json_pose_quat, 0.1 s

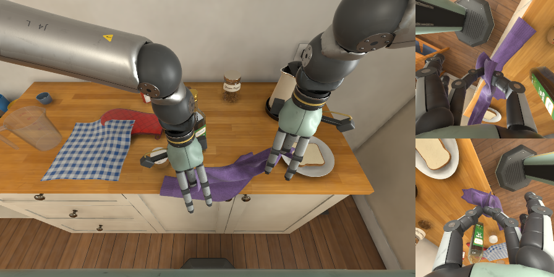R 409 -189 1157, 0 0 -100, -94 35 1, 0, tips 0 -12 146, 23 78 145, 0 4 147, -23 78 145. L 356 45 1080, -17 -8 -98, 92 33 -18, 0, tips 0 11 146, 23 -78 145, 0 -5 148, -23 -78 145. Base. Head 0 52. Camera 130 -1 1546, 61 0 -79, 0 -100 0
{"right": {"position": [0.409, -0.189, 1.157], "rotation": [0.001, 0.571, -0.821, -0.003], "gripper": 0.000, "thumb": [0.000, -0.012, 0.146], "index": [0.023, 0.078, 0.145], "middle": [0.000, 0.004, 0.147], "ring": [-0.023, 0.078, 0.145]}, "left": {"position": [0.356, 0.045, 1.080], "rotation": [0.047, -0.571, -0.816, 0.080], "gripper": 0.000, "thumb": [0.000, 0.011, 0.146], "index": [0.023, -0.078, 0.145], "middle": [0.000, -0.005, 0.148], "ring": [-0.023, -0.078, 0.145]}, "base": [0.000, 0.000, 0.000], "head": [0.002, 0.907]}

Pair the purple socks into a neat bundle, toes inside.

{"right": {"position": [0.407, -0.190, 1.140], "rotation": [-0.002, 0.631, -0.776, -0.001], "thumb": [0.000, 0.008, 0.136], "middle": [0.000, -0.023, 0.130]}, "left": {"position": [0.343, 0.058, 1.080], "rotation": [0.074, -0.572, -0.812, 0.087], "thumb": [0.000, -0.008, 0.136], "index": [0.023, -0.079, 0.144], "middle": [0.000, 0.025, 0.130]}}
